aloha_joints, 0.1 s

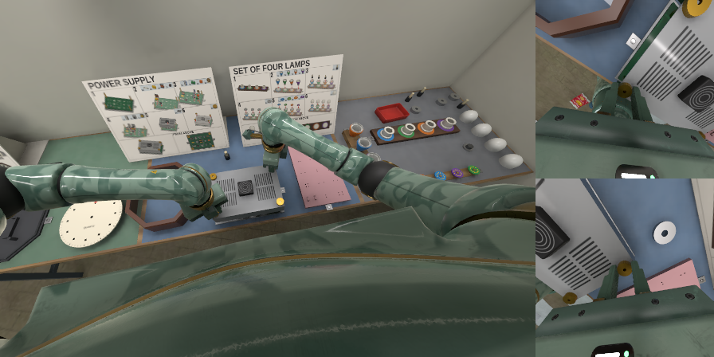R joints 38 17 -52 92 81 -125 25, 425 -98 73, 0 0 -100, 94 -35 0, 24. L joints 70 34 -109 120 82 -89 -38, 295 121 73, 0 1 -100, 36 -93 -1, 24. Torso joints 425. Base. Camera 101 -12 630, 44 -9 -89, -21 -98 0
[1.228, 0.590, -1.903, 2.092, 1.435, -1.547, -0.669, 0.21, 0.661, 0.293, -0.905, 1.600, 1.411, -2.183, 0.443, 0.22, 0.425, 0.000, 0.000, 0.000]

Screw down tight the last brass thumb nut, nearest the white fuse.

[1.251, 0.582, -1.932, 2.097, 1.426, -1.524, -1.188, 0.13, 0.623, 0.265, -0.848, 1.600, 1.384, -2.227, 0.934, 0.13, 0.425, 0.000, 0.000, 0.000]
